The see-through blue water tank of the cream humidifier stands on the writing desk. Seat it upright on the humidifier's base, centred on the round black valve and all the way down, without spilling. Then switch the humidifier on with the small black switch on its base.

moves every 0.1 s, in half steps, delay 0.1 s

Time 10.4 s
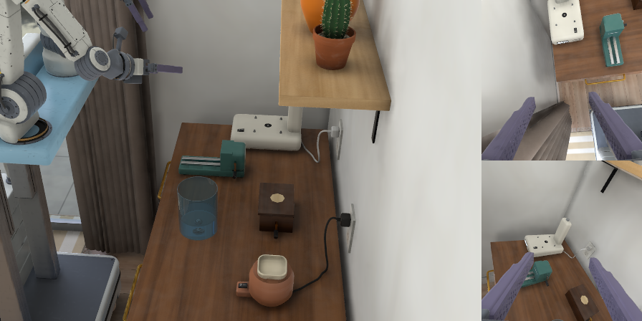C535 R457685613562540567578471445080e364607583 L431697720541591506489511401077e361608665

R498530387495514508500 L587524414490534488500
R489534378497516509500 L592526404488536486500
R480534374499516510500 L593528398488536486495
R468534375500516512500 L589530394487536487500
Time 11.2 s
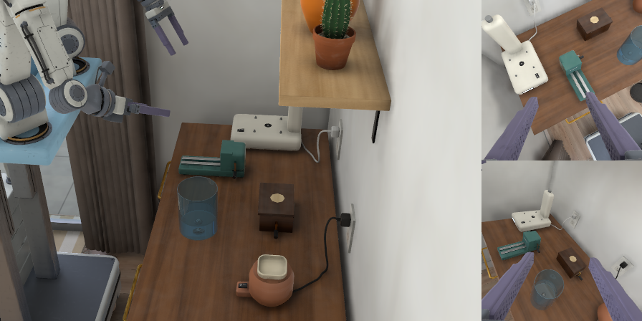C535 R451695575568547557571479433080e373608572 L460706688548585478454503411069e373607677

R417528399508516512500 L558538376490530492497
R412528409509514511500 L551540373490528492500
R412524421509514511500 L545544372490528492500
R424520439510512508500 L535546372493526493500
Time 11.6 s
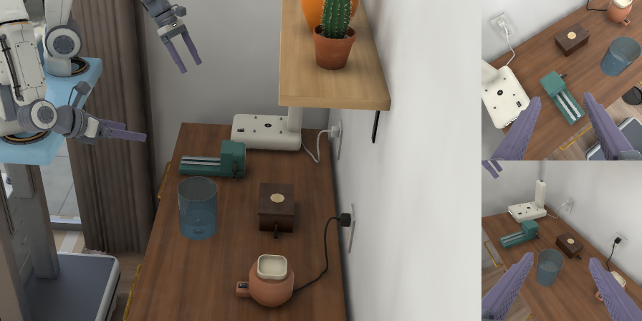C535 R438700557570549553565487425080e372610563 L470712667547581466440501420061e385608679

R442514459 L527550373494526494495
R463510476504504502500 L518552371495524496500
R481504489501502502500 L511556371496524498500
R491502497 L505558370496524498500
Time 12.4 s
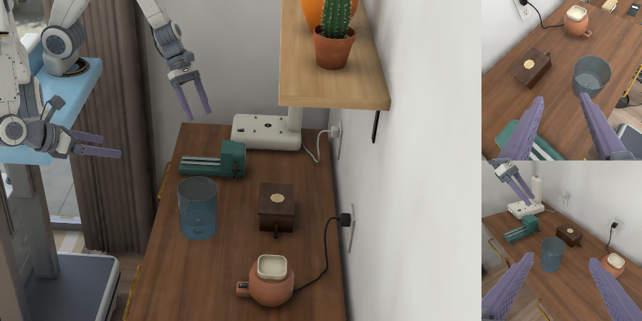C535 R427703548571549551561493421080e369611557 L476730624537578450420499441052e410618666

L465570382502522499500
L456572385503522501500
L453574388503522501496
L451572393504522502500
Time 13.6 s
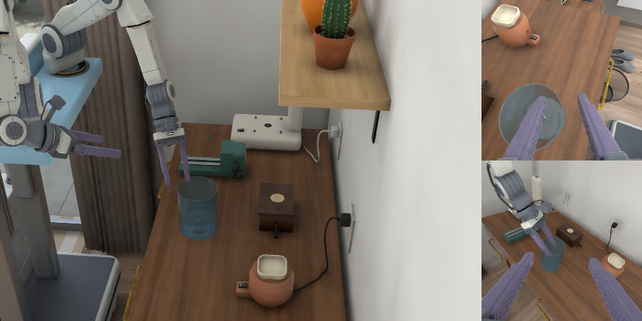C535 R427703548571549551561493421080e369611557 L463755581520581445406500466045e421637637

hold
hold
R496502501 L493502504
R494502502
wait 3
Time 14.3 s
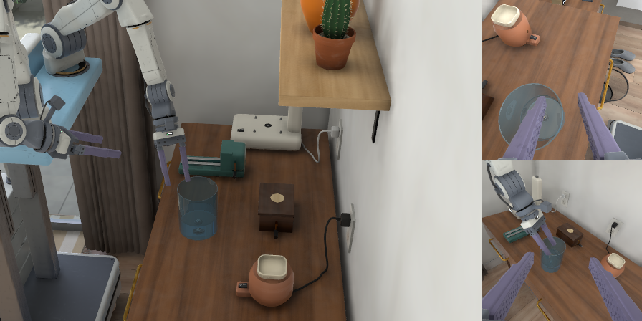C535 R427703548571549551561493421080e369611557 L463755581520581445406500466045e421637637

L494510502
L496520501
L499538498
L502554499
L503572498
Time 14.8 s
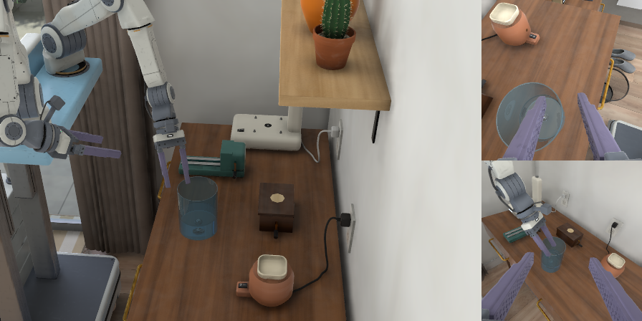C535 R427703548571549551561493421080e369611557 L463758581520581445406500466045e422639636

L505584497
L505584497
L502576499
L497556499
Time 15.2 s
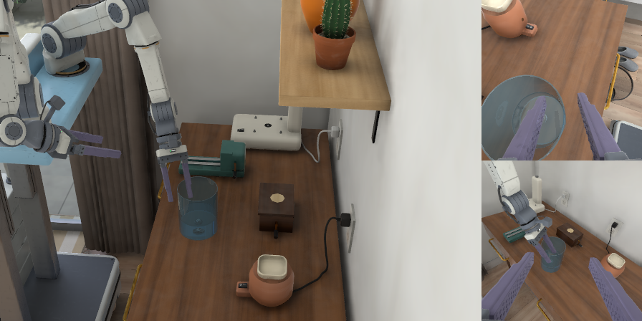C535 R427703548571549551561493421080e369611557 L464771580520581445406500466045e427650632

L496538501
L496520501
hold
hold
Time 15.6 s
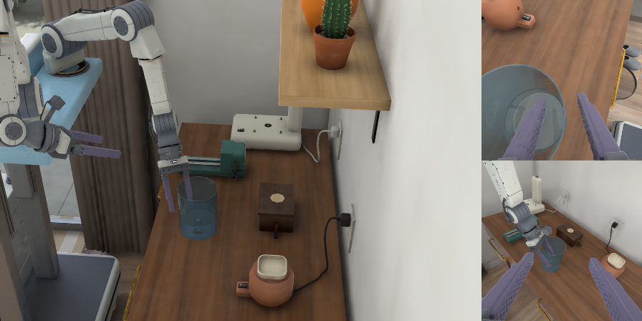C535 R427703548571549551561493421080e369611557 L465778580520581445406500466045e430656630

L495502503500500500460
L495502503500500500460
L495502503500500500461
hold
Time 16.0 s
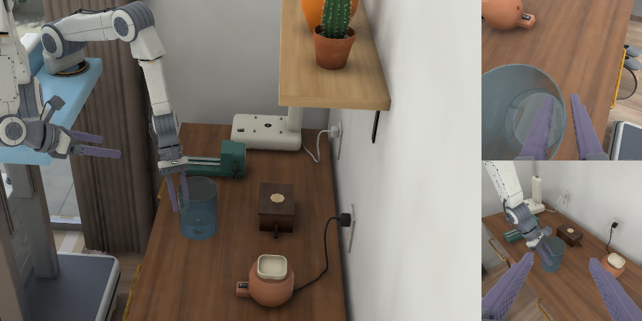C535 R427703548571549551561493421080e369611557 L465778580520581445406500466011e430657630

hold
hold
hold
hold
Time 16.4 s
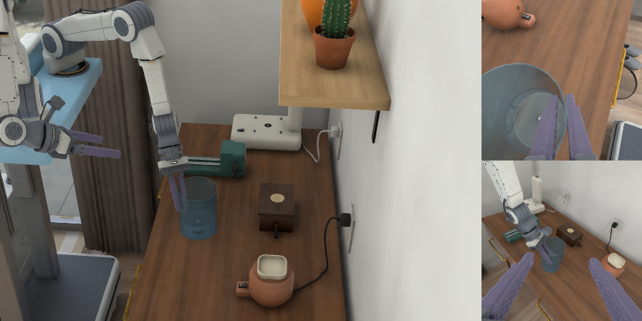C535 R427703548571549551561493421080e369611557 L465778580520581445406500466011e430657630

L493502500
hold
hold
hold
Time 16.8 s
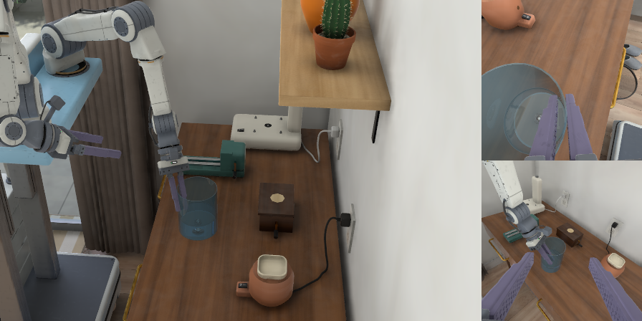C535 R427703548571549551561493421080e369611557 L465778580520581445406500466011e430657630

L496494501
L496484501
L496466501
L497444499
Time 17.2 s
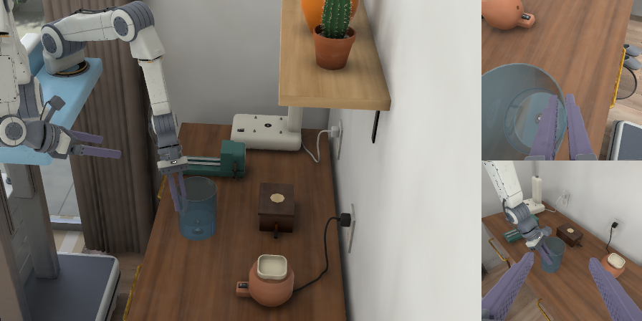C535 R427703548571549551561493421080e369611557 L464778580519581445406499466011e430656630

L498422501
L497402502
L497392502
L497392502
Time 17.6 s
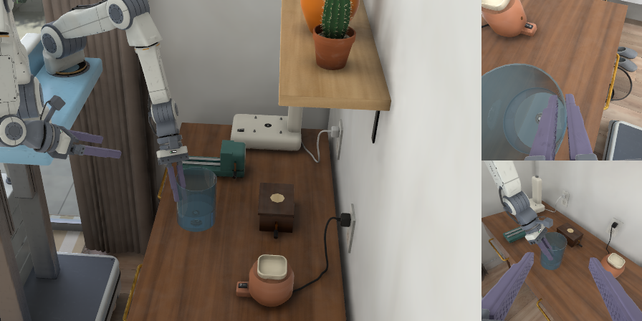C535 R427703548571549551561493421080e369611557 L464767580519581445406498466011e426647633

L497406502
L495422503
L497442502
L498460504
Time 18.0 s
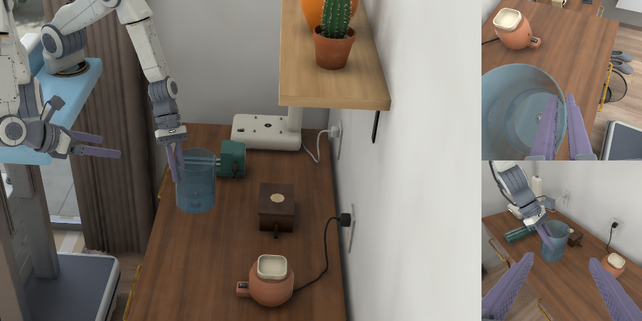C535 R427703548571549551561493421080e369611557 L464751580519581445406498466011e419635638

L497478502
hold
hold
hold
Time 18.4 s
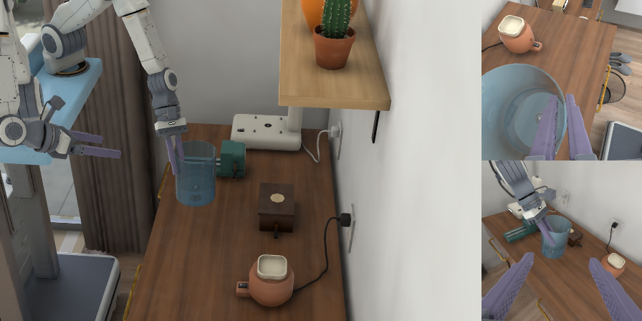C535 R427703548571549551561493421080e369611557 L464746580519581445406499466011e417632640

L495498503502500496500
hold
L498498508
L503498519499498496500
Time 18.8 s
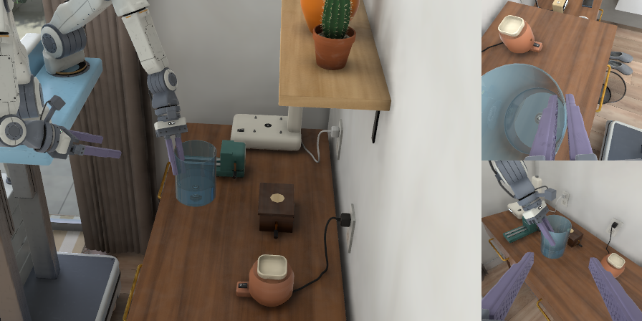C535 R427703548571549551561493421080e369611557 L464746580519581445406499466011e417632640

L511498531499494496500
L515498545501492497500
L523498561501490497500
L534498581501486497500
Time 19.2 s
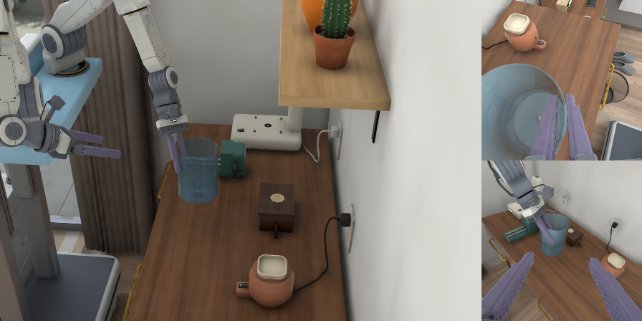C535 R427703548571549551561493421080e369611557 L466746584521581445407500464011e418631642

L544498600501482497500
L552498616503480498500
L556500626502478499500
L557498630501478497500
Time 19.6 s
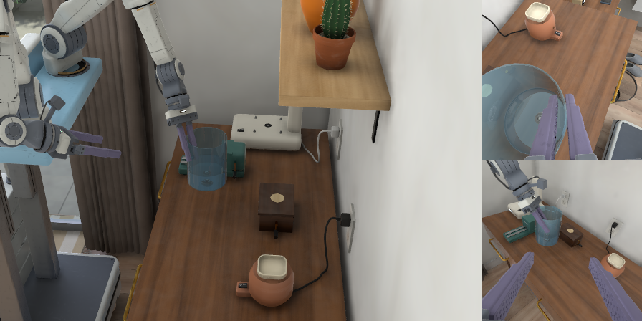C535 R427703548571549551561493421080e369611557 L474746599526581447411500455011e421630649

L558498632501476497500
L558498632502476496500
L558498632503476498500
L558498632502478496500
